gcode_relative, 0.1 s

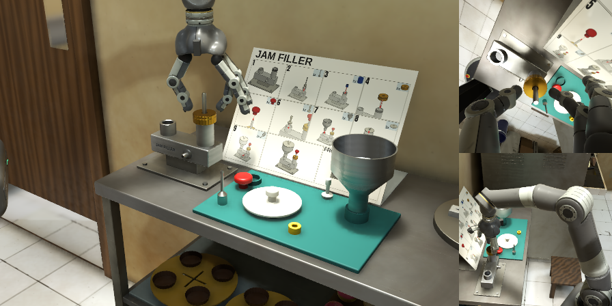R 600 63 188, 2 -2 -100, 90 -44 2, 52, tips 0 -39 176, 30 98 175, 0 37 178, -30 95 176. Base. Camera 259 -992 562, 32 85 -41, 93 -36 -1

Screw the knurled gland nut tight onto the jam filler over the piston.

G91 G1 X-5.1 Y-15.1 Z6.3 A0.0 B-0.1 C-0.5 S65.6
M100 (index) 0.0 5.2 -3.1
M100 (middle) 0.0 -1.6 0.0
M100 (ring) 0.0 5.2 -3.1
